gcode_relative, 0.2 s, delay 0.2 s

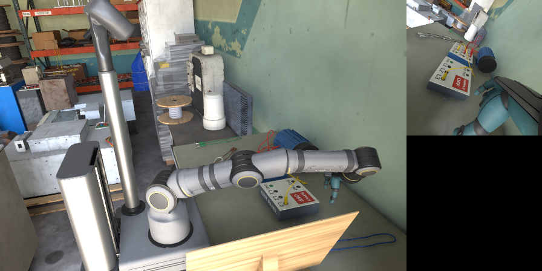R 579 -80 190, -16 7 -98, 37 93 0, 48, tips 13 -2 104, 12 81 104, 6 36 62. Base. Camera 35 -741 764, 19 89 -41, 97 -23 -6

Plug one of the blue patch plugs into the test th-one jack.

G91 G1 X-0.7 Y-1.3 Z-39.8 A0.1 B0.1 C0.6 S48.3
